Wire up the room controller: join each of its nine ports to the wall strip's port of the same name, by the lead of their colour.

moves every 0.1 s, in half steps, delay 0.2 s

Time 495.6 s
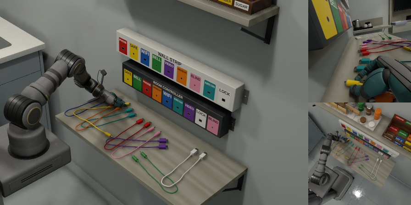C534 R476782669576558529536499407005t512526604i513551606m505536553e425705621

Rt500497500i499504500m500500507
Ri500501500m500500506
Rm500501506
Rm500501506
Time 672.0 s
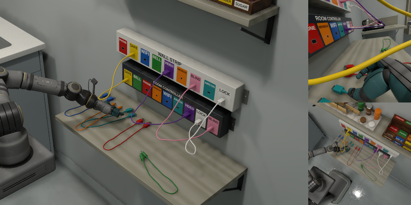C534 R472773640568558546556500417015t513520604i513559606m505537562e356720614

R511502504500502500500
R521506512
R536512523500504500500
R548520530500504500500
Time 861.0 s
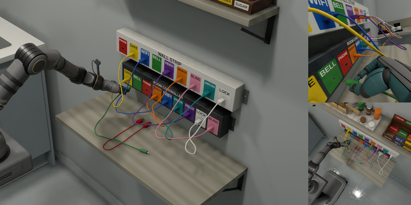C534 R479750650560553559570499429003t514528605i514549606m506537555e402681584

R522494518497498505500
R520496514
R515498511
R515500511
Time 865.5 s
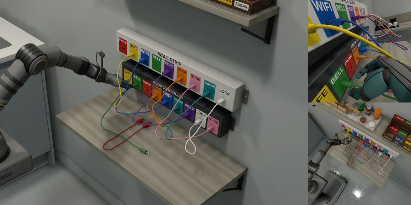C534 R479745653561554559566507425015t513521605i513559606m505536562e401680584

R387474427493512497500t500498500i500501500
R397482416492518502500i500502500
R409490405493524504500t500498500
R433506394495530503500
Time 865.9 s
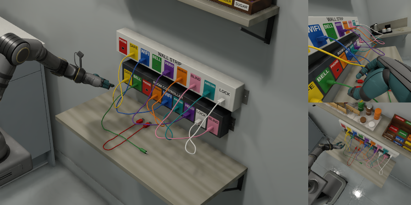C534 R460739641565552556564502424015t513520605i513559606m505536562e389668577

R460522386497536503500
R495542386498538502500
R525556390500540500500
R547566399500540498500e560524511
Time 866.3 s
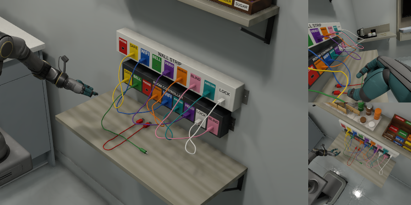C534 R447739623572554543551500414018t512518605i513561606m505536562e379662571

R559570407500538498500
R567574413502536498500
R572576418501536496500
R577578423501536496500
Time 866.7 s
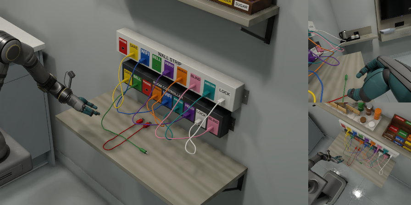C534 R454750604581554525530500404018t512518605i513561606m505536562e387666573

R581578431499536496500
R582574443499534496500
R581568457499530496500
R568556475502522498500
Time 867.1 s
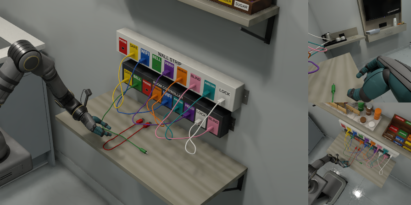C534 R467763590585552507508500400018t512518605i513561606m505536562e401676577

R553540488502514500500
R530522497500508500500
hold
R504502501
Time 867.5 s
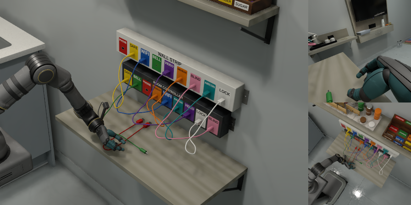C534 R480774584586550493492500400018t512518605i513561606m505536562e411689579

hold
hold
R513500505500502500500
R527502510500506500500
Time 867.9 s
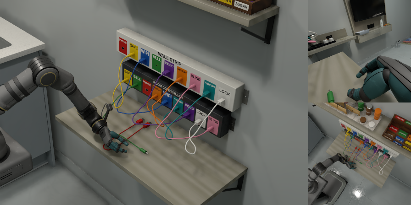C534 R482775584586550492490500400018t512518605i513561606m505536562e412691580

R547504516500510500500
R560506521502512500500
R569512524502510500500
R564522523
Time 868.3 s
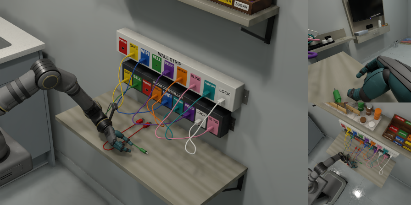C534 R487776586586550488486500401018t512518605i513561606m505536562e414694581

R545528517500502500500
R522530507
R507524503
R502516500
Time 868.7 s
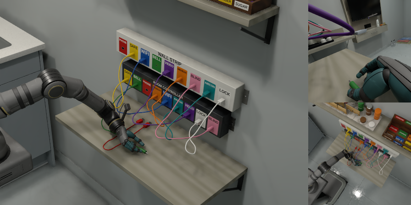C534 R497780589585550485482500402018t512518605i513561606m505536562e417705583

hold
hold
hold
Rt500506500i500493500
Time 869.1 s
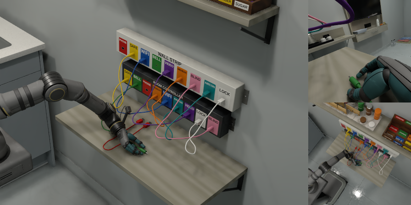C534 R497782589585550485483500402018t513518605i513561606m505536562e418709584

hold
Rt500506500i500493500
Rt499505499i500493499
Rt499505500i500493500
Rt499505500i500493500
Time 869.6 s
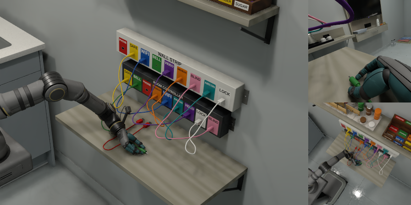C534 R497782589585550485483500402010t513523605i513555606m505536562e418709584

Rt499501499i500497499
Rt500505498i501494497m500500499
R500502500t501509497i502491496m500500497
Rt500508498i501494498
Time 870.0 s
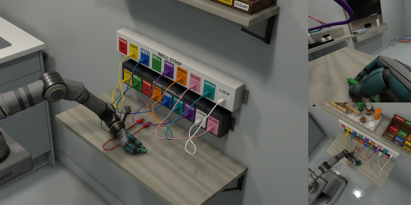C534 R497782589585550485483500402005t513526605i513551607m505536562e418708584

Rt500504499i500498499m500500497
Rm500500497
Ri500497499
Rm500500498
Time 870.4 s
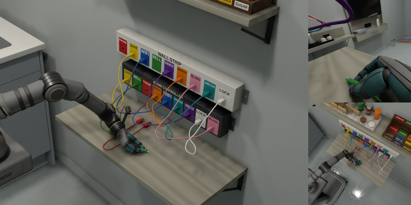C534 R497783589585550485483500402004t514526604i513549605m505537559e418709584

hold
Rt500505499i501496499m500500499
Rt500506498i501495498m500500498
Rt500505499i501496499
R497496497t499503499i500497499
R492492492500496500500t499503499
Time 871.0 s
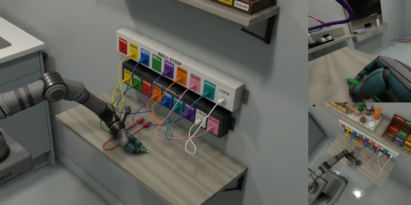C534 R497783589585550485483500402004t514527604i514550605m506537556e418709584

R484486483500488498500t499504499i500496499m500500501
R474482475500476498500t500504499
R466480467500462500500
R461482464498450500500t501504499i501495499
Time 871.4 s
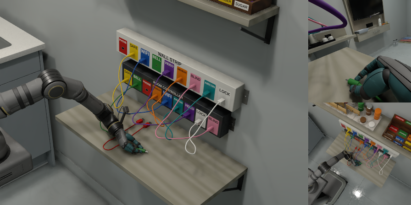C534 R496781588586550489487500401004t513527604i513550605m506537555e417705583

R460488466498444500500t501505499i501494499e475426462
R465492471498446502500t501504499i501495499m500500499
R471496480500454502500
R479498488500464502500t501505499
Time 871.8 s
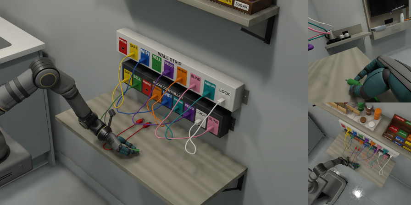C534 R489778583586549515517499401004t513527604i513550606m506537556e413691578

R487498495500476502500t501504499i500496498
R495498497500488500500m500500501
hold
R500500500
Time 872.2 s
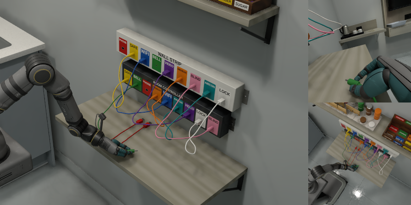C534 R485778581580550532537500407004t513527604i513550605m506537555e411685573

hold
hold
R503506503500494500500
R503512505500490500500
R504516507502488500500
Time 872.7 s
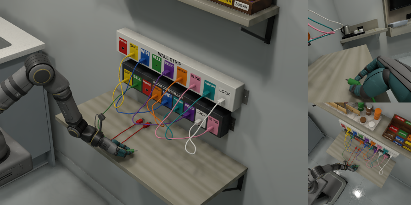C534 R485778581580550533538500408004t513527604i513550605m506537556e411685573

R504518507502486498500
R504518507502486498500
R504518507500486498500t500503499i500497499
Rt500501500i500499500
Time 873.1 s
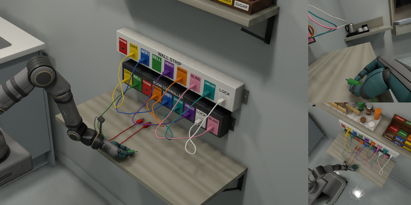C534 R486781583578549539545500411004t513527604i513550605m506537556e412687573

R502506502500496500500t500499500i500501500
Rt500499500i500501500
Rt500498500i500502500
Rt500497500i500503500
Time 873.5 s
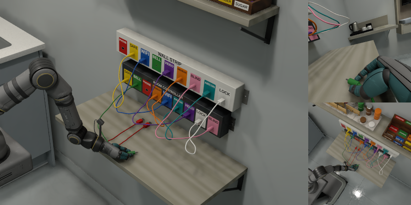C534 R486782584576549543549500413006t514526604i513551605m506537556e414689573

Rt500494500i500508500m500500501
Rt499492500i499510500m500499503
Rt498492500i499510500m500500504
Ri499508500m500500504
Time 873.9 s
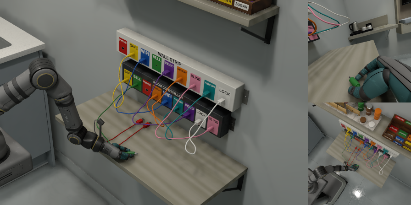C534 R486783584576549543549500413012t514521604i513555605m506537557e414689572

Rt499496500m500500503
Rt499500500i500501500m500500503
Rt500505500i501497500m500500501
Rt500510499i501492499m500500499
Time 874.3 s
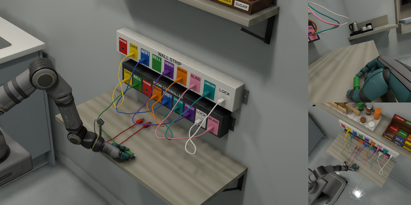C534 R486782584576549543549500413022t513516604i513563605m506536561e414689572

Rt500513498i501489498m500500497
Rt500511498
Rt500504499i500497500m500500497
Rt499499501i499502501m500500497
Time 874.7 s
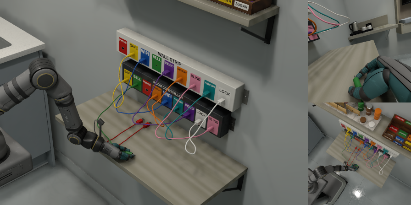C534 R486783584576549543549500413009t514525603i514555604m506536560e414689572

hold
Rt500496501m500501498
Rt499496500m500501500
R500500500500502500500t499496500i500502500
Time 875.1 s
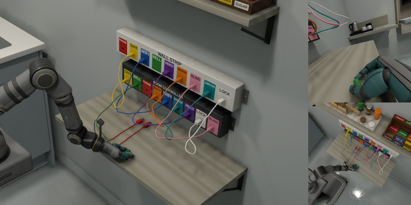C534 R486783584576549543549500413007t513526604i513555604m506536557e414689572

R500498502500508500500t499497500m500500502
R498498502500516500500
R495498503500526500500t500498501i500501501m500499502
R493498504500536500500i500501501
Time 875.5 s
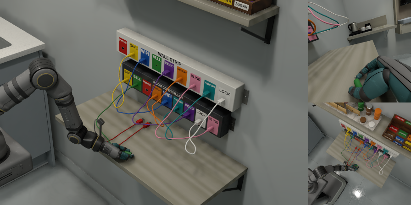C534 R486782584577549541547500412012t513522604i513557604m506537558e414689573

R491500506500546502500t500499500m500500502
R492500508500550502500t500499500
R492500508500552502500
R492500508498554502500
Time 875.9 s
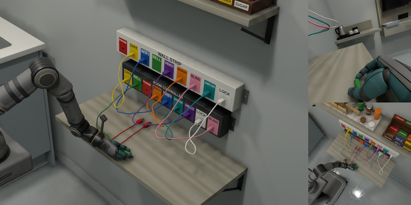C534 R485782584584549523526500403014t513521604i513559605m506536560e413690576

R492500510498554502500t500498500i500502500m499500502
R492500510500552500500
R493500508500540500500
Rm500500501
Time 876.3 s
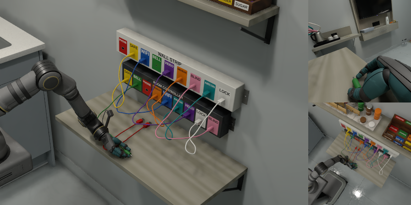C534 R484782584587550494494500400016t513519604i513559605m505537561e414695581

hold
hold
hold
R498500502500510500500
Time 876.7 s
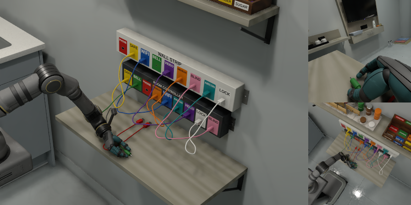C534 R483782585585549483480500402017t513519604i513560606m505537562e415700583

R499500504500520502500
R497502505500524502500
R499500504500522500500
R498500502500514500500
hold
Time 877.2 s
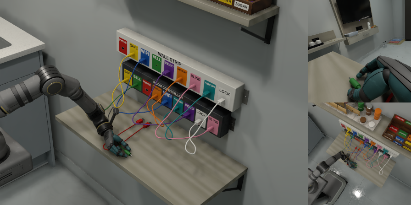C534 R483782585583550475471500404018t513519604i513561606m505537562e416703584

hold
hold
hold
R500500502500510502500
R501502504502518502500
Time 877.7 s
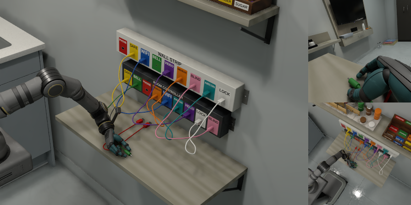C534 R483782585581550470465500406018t513518604i513561606m505537562e416705585

R502502508502524502500
R501502506502524502500
R501502504500516502500
R500502502500508502500t499500500i499499500
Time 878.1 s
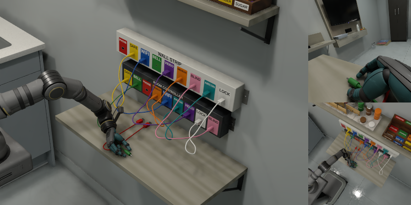C534 R482782586577551462456500410018t513518604i513561606m505537562e417708586

hold
Rt499502500i499497500
Rt499505500i499494500
hold
Rt499504500i499493499
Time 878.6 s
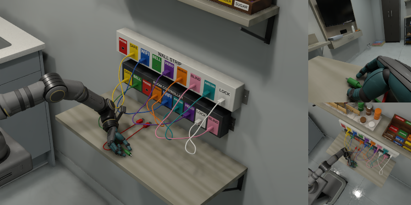C534 R482782586575552458451500413017t514518604i513560606m505537562e417711586

Rt499504500i500492499
Rt499504500i500492499
Rt499504500
Rt499505500i500494500
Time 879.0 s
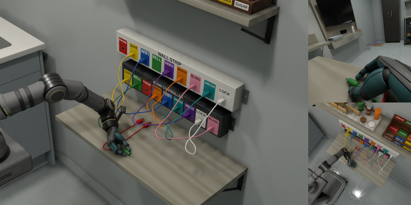C534 R482782586574552458451500413010t513523605i513555606m505537562e417711586

Rt499505500i500495500
Rt499502499i500498499
Rt500506498i501494497m500500499
Rt500510497i502490496m500500497
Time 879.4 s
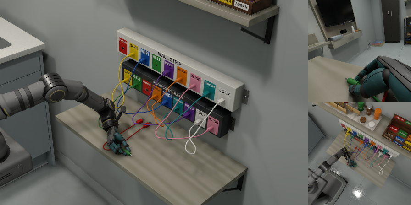C534 R482782586574552458451500413005t514526605i513550606m505537562e417711586

Rt500511496i502489496
Rm500500497
Rm500500497
hold
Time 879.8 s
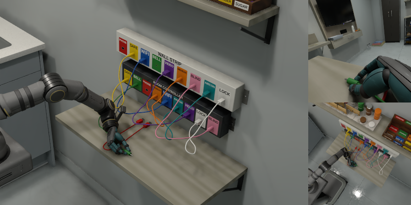C534 R482783586574552458451500413003t514527604i514549605m505537560e417711586

hold
R498490492500494500500m500500497
R493480487500484500500
R490468482500468498500t500508498i501491497
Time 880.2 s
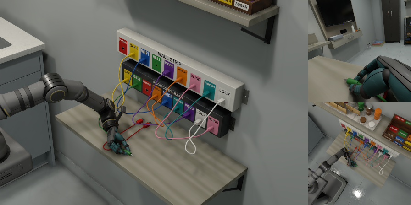C534 R482783586574552458451500413003t514528604i514549605m505537557e417711586

R485464481500454498500t500505499i500495498m500500498
R485456481500442500500t501504500i500495499
R484448481498436500500t501506499
R483434487498434500500t501508498i501493498
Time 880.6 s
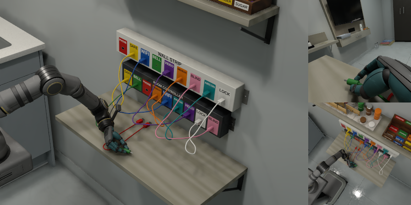C534 R481778584581551471466500406003t513527604i514549605m505537555e415700583

R481424496500436500500t501506498i501494498
R480414504500440502500t501505499m500500501
R482408510500444502500t501504499i501495499
R484402518498448500500m500500502
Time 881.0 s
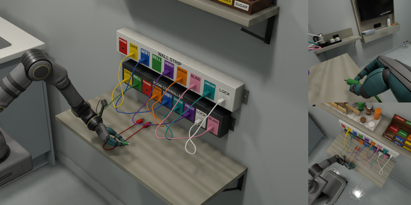C534 R479767583586551504505500400003t513528604i513549605m505537554e406681576

R489400523498452500500
R495402532498454500500
R500404539500454500500
R508406547500456500500
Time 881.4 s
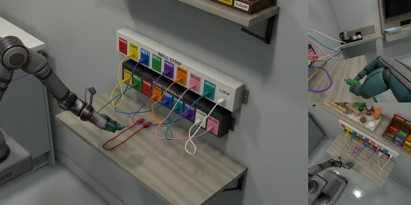C534 R475750587580551532537500407004t513527605i513549606m505537555e390666567

R516408554500460500500
R524414562500462500500
R532420569500466500500
R541430575500470500500t501506499i500494498
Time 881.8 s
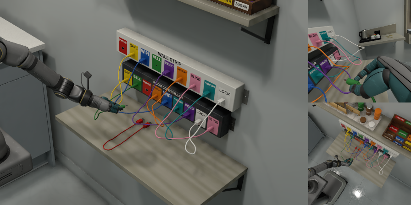C534 R476734595568552552561500421004t513527605i514549606m505537556e377660561

R550438579502472500500t502507498i501493497
R559452583502476500500t501508498i501492497m500500499
R564462584500480500500t501509497i501491497m500501498
R567476581500486500500t501510497
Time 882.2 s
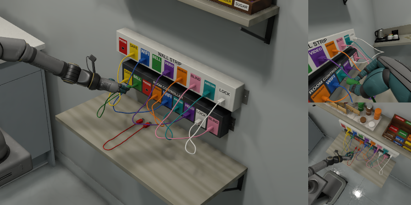C534 R482721609557552564575500434003t514527605i513549606m505537556e376660561

R566484575502490500500i502490496m500501498
R557494561502494500500t501510497
R543498548
R526500527500498498500
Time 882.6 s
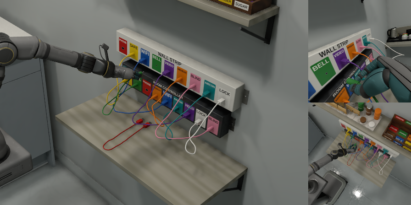C534 R493715623550552569581500442003t514528604i513549605m505538554e386664566

R513500511t501507498i501493498
Rt500504499i500496499m500499501
Rm500499502
hold
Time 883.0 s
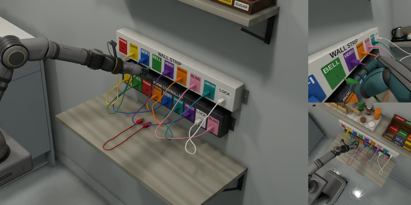C534 R499715630549552570582499443003t514528604i514549605m505538553e392667569

Rt501504499m500500502
hold
R507498503498500502500
R515498511495502505500
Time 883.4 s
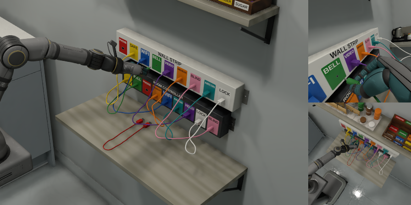C534 R499715630549551570582499443003t514528604i513550605m505537555e392667569

R522498518492502508500
R525498521490502510500
R523500520492500510500
R518500515495500507500
